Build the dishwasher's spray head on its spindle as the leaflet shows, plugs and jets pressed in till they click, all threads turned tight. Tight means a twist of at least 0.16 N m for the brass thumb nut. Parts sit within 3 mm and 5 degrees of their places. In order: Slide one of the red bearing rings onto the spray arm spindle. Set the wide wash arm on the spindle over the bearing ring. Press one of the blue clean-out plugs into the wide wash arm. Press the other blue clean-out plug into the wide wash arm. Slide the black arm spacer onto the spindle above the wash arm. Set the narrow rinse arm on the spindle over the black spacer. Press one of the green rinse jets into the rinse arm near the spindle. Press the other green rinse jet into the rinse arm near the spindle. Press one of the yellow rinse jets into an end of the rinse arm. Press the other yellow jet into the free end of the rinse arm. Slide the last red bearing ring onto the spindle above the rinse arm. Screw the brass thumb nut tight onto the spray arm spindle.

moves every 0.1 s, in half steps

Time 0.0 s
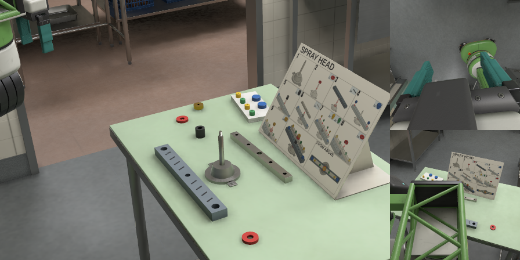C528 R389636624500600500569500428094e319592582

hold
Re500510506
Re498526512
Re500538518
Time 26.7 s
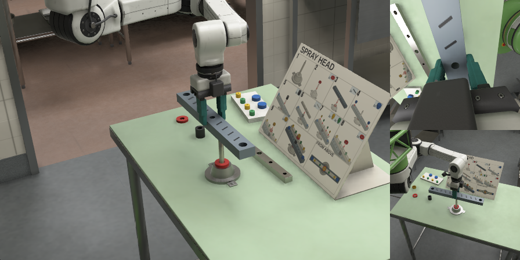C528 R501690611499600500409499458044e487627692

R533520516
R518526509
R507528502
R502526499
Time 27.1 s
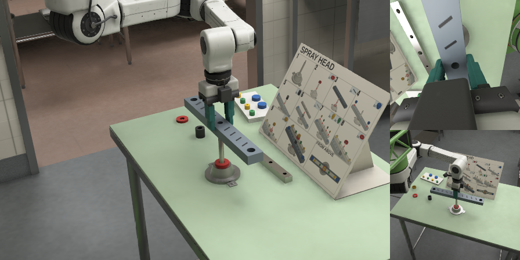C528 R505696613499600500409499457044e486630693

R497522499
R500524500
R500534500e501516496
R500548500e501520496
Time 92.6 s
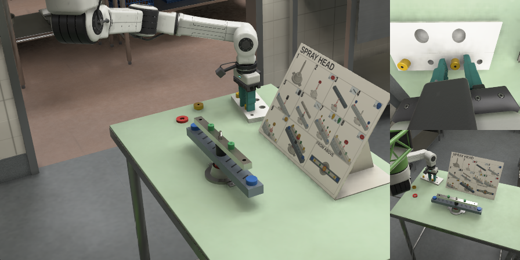C528 R528729705500600500542500409034e448651714

hold
hold
hold
hold
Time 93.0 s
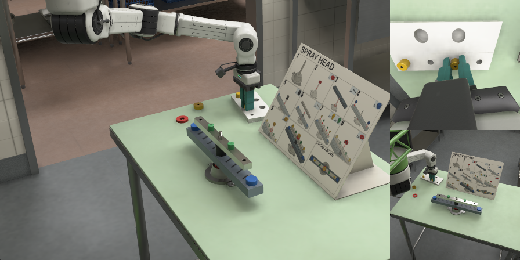C528 R528729705500600500542500409017e448651714

hold
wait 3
R500468500
R496438495
R487420479e487456517
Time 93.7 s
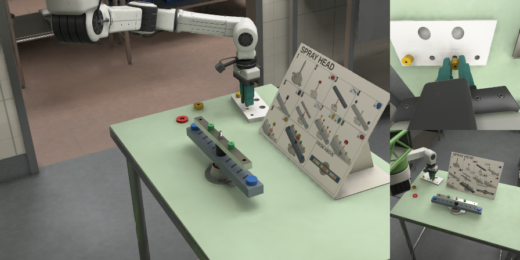C528 R528722705500600500542500409017e447649716

R475422458e485454518
R465432438
R456448424
R451458417
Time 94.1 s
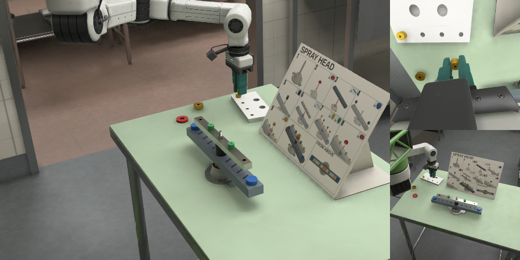C528 R522710695500600500542500409017e443641719

R451466415
R450470413e495488504
R449470412
R449468412
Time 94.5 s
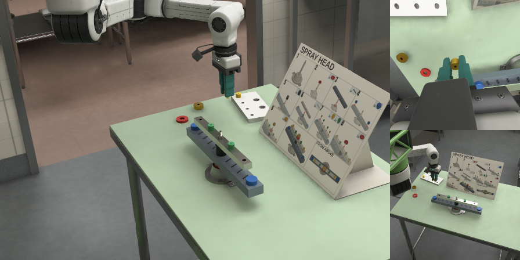C528 R510701675500600501542500409017e441639720

R450468413
R450468413
R450468413e529494492
R453470417e540490487
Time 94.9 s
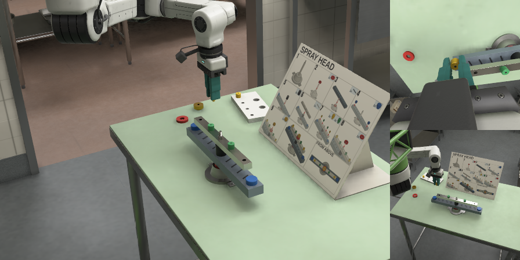C528 R500695657500600500542500409017e445638719

R455472422e544490485
R461476435
R471482451
R485490473
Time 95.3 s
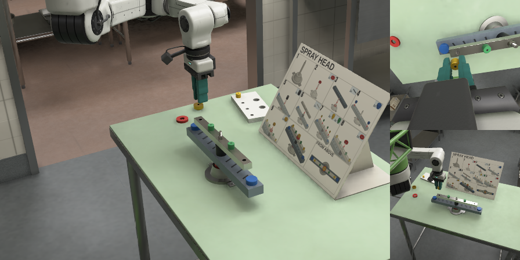C528 R492690643500600500542500409017e454637716

hold
hold
hold
R500524500
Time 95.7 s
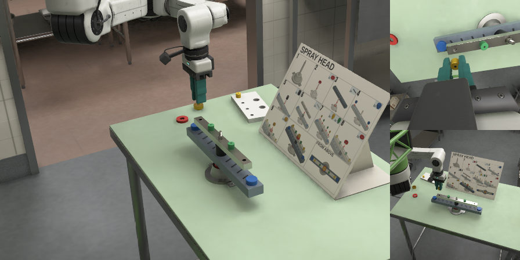C528 R491690642500600500542500409017e454637716

R500548500
R500554500
R500544500
R500532500
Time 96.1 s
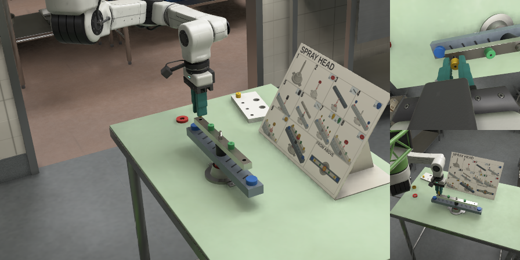C528 R491700642500600500542500409017e453643715

R500522500
R498520501
R500520500
R500518500e499504498
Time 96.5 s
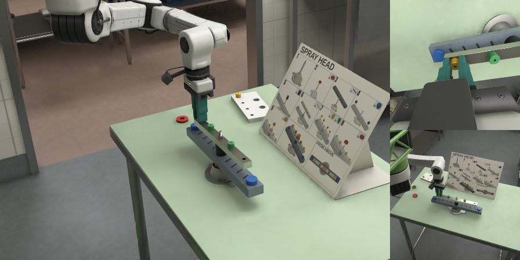C528 R491705642500600500542500409017e452646715

R500518500e499502498
R500520500
R500522500
R500520500
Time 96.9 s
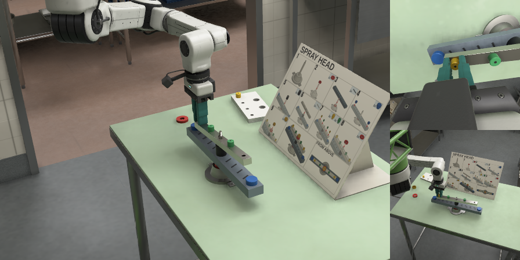C528 R491707642500600500542500409017e451647715

R500514500
R500502500
R500490500
R499480498
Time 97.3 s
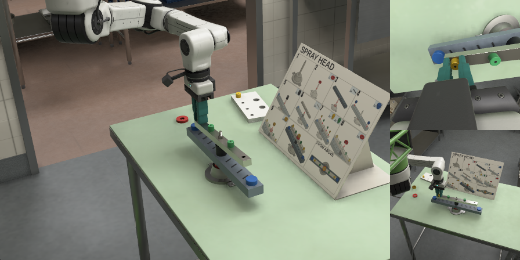C528 R491705642500600500542500409017e452646715

R499476498
R499482498
hold
hold
hold
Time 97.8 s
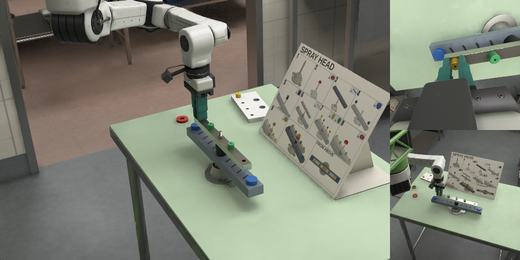C528 R491703642500600501542501409017e453645715

R500504500
R500508500498502501514
hold
hold
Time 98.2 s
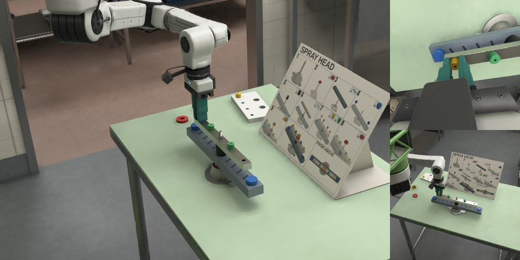C528 R491704642499600500542500409020e452645715

hold
hold
hold
R501494502
R504470505
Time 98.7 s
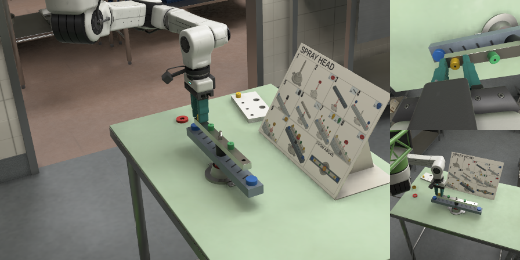C528 R491703642499600500542500409031e452645715

R505444515500500500503
R515444544
R525460574e452460527
R533482592500498500500e441470526
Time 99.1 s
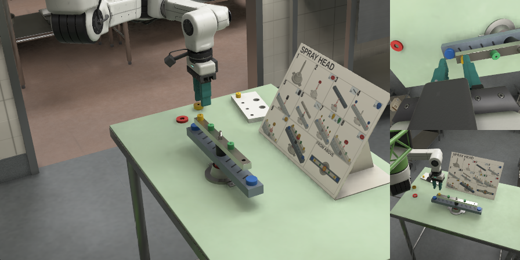C528 R494693651499600500541500409034e447638718

R535498600
R536510600
R536514600
R535516598
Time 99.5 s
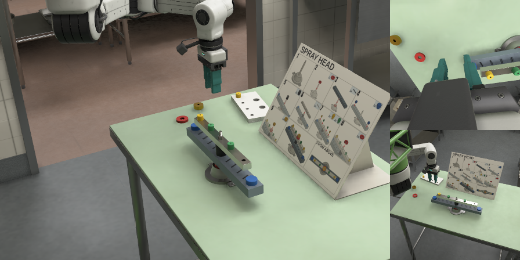C528 R502694672499600499542500409034e436636722

R533516599
R533516599e484498503
R536516600e491494503
R536516600e496498501
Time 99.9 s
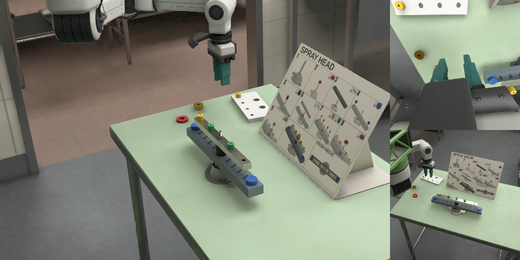C528 R509698693499600499542500409034e433636722

R535516598e504502499
R534518596e514500497
R534522596
R534532594
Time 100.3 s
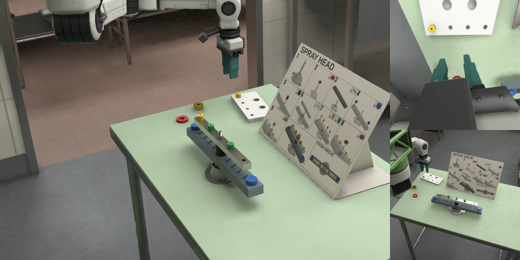C528 R517702714499600499542500409034e435637722

R533544586
R525564561
R515578537
R508576516e513536487
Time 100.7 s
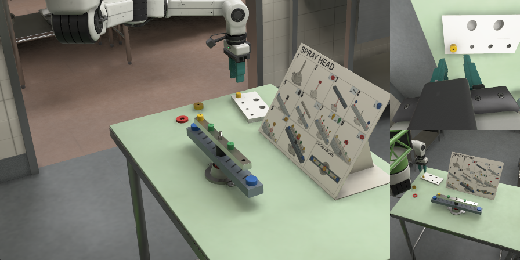C528 R522715728499600499542500409034e441644719

R503560503e508526491
R501532497
R499512498
hold
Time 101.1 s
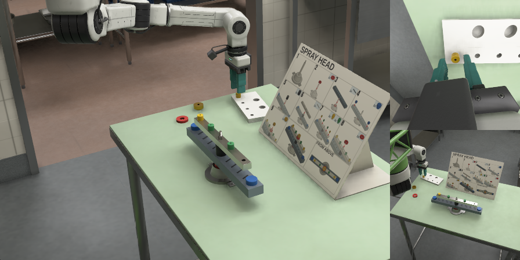C528 R522723728499600500542500409034e442647718

hold
R501512497
R501524497
R499528498
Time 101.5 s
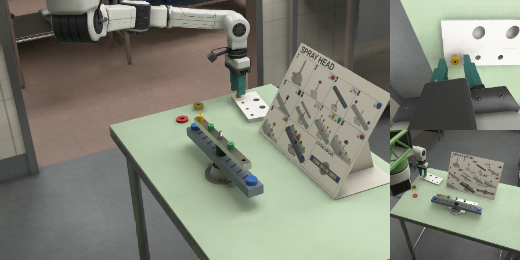C528 R522725728499600500542500409034e443649717

R500522500
R499512498
hold
hold
